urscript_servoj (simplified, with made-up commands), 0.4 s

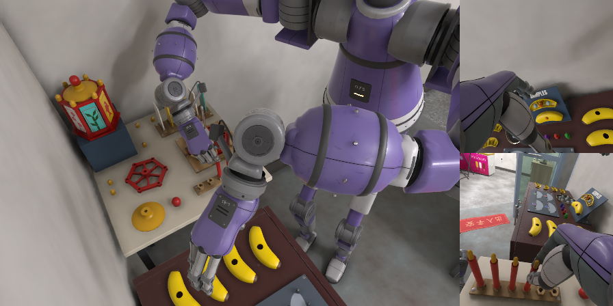R joints 103 84 -116 110 126 -41 -49, 327 -274 914, -27 21 -94, 60 80 0, 2, tips 15 33 125, 16 57 126, 7 43 74, -10 40 66. L joints 110 16 -84 80 -123 81 -115, 605 -7 1113, 0 0 -100, -100 0 0, 96, tips 15 12 123, 21 -106 124, 4 -106 125, -13 -107 122. Torso joints 487. Base. Camera 759 192 1632, -48 -46 -75, -61 79 -8
right: servoj([1.7961, 1.4742, -2.0307, 1.9207, 2.1957, -0.7178, -0.8598])
right: rq_move(250)
right: set_thumb([0.015, 0.033, 0.125])
right: set_index([0.016, 0.057, 0.126])
right: set_middle([0.007, 0.043, 0.074])
right: set_ring([-0.010, 0.040, 0.066])
left: servoj([1.9285, 0.2854, -1.4600, 1.4046, -2.1383, 1.4111, -2.0078])
left: rq_move(0)
left: set_thumb([0.015, 0.012, 0.123])
left: set_index([0.021, -0.106, 0.124])
left: set_middle([0.004, -0.106, 0.125])
left: set_ring([-0.013, -0.107, 0.122])
set_torso([0.487])
set_base([0.000, 0.000, 0.0000])

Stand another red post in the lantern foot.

right: servoj([1.8384, 1.5527, -1.9717, 1.9434, 2.1827, -0.8322, -0.8308])
right: rq_move(255)
right: set_thumb([0.017, 0.045, 0.121])
right: set_index([0.018, 0.046, 0.121])
right: set_middle([0.007, 0.043, 0.069])
right: set_ring([-0.010, 0.040, 0.061])
left: servoj([1.9288, 0.2840, -1.4600, 1.4034, -2.1383, 1.4114, -2.0079])
set_base([0.000, 0.000, -0.0001])
